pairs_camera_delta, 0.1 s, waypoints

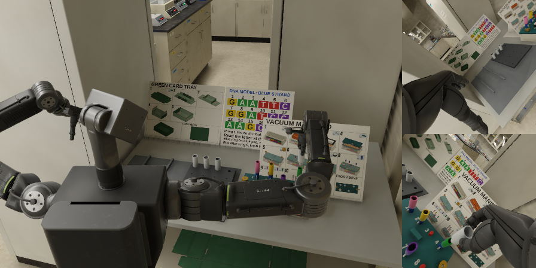R 371 59 1311, 3 86 51, 15 -51 85, 19, tips 13 22 104, 20 54 106, 5 53 105, -8 34 52, -16 31 48. L -419 -11 1260, 4 86 50, -46 46 -76, 81, tips 13 10 103, 18 -89 104, 3 -90 105, -11 -90 102, -24 -88 86. Base. Camera 1780, -4 -86 -50

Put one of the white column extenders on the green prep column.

R: position x=+1 y=+3 z=+1 rotation rx=-0.2 ry=+0.2 rz=-0.2 grip=-15 thumb thumb_x=+1 thumb_y=+8 thumb_z=-1 index index_x=-1 index_y=-3 index_z=-2 middle middle_x=+0 middle_y=-2 middle_z=+0 ring ring_x=+0 ring_y=+0 ring_z=-1 little little_x=+1 little_y=+1 little_z=-1 | L: position x=-1 y=+0 z=+1 rotation rx=+0.1 ry=-0.5 rz=-0.4 | base forward=+0 left=+0 turn_left=+0.0
